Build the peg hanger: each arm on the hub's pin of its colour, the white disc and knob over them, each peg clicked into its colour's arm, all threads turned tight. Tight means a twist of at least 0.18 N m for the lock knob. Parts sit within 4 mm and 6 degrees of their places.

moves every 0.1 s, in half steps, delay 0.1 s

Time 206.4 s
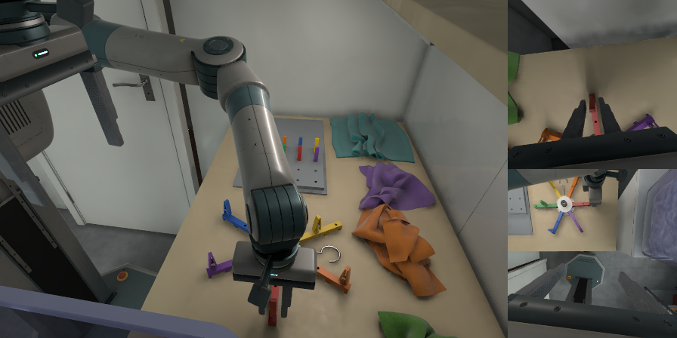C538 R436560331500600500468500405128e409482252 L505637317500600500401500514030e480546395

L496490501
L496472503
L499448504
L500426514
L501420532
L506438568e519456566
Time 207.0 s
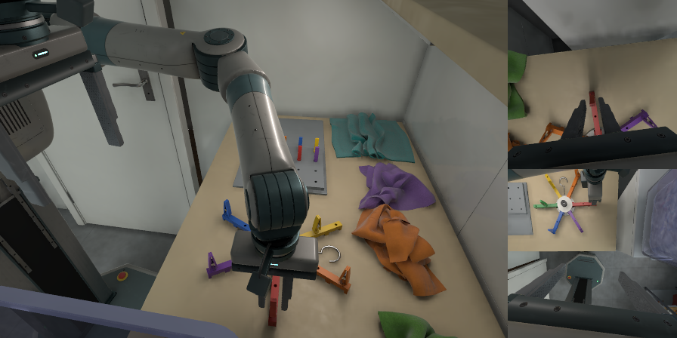C538 R436560331500600500468500405128e409482252 L505628318501600500401501514030e482540399

L510462606
L514482640
L516492662
L517496672e510488654
L516498676e500486656
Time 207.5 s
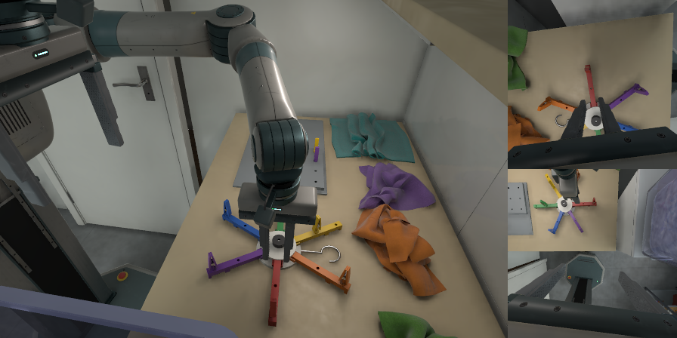C538 R436560332500600500468500405128e409482252 L508623341501600499401501514030e485535418

L516498676
L516498676502502502500
L516496674
L516498674e464498646
L516498674e457496641
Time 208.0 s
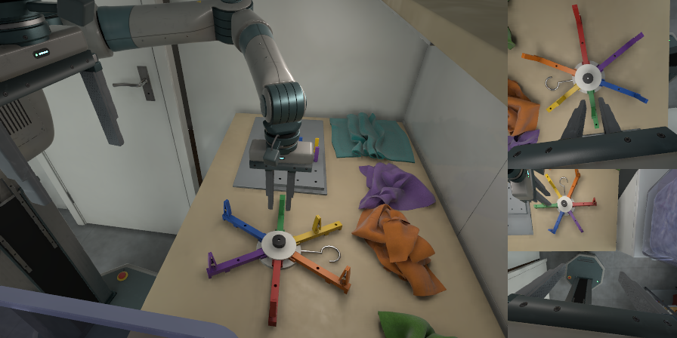C538 R436560332500600500468500405128e409482252 L512623379500600500401500515030e482533456

L518498675e450496636
L516498674e445502629
L516498674e440500622
L516500674502502500500e436506614
L517498672e436504602
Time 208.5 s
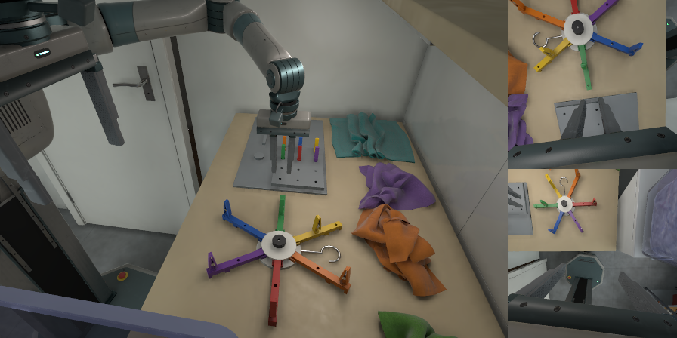C538 R436560332500600500468500405128e409482252 L516623411500600500401500515030e473533478

L516500666e435506594
L514504652e441508579
L510510628e453510559
L509514598e466510540
L505512562
